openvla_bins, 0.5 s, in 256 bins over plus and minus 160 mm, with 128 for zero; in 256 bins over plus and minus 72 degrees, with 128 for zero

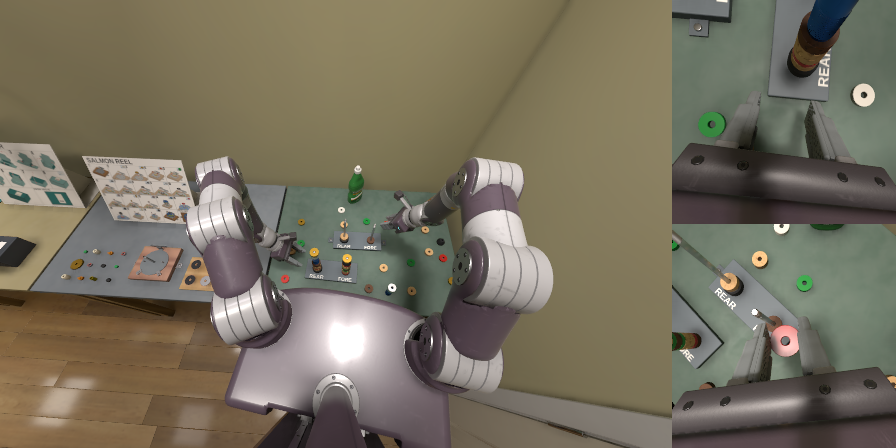R 199 -6 870, -40 12 91, 65 -66 38, 31. L -147 136 911, 57 50 66, -17 85 -49, 50. Base. Camera 914, 0 -52 -86

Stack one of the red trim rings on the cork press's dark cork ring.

109 131 116 125 129 126 76 86 172 105 128 128 128 136 128 128 128
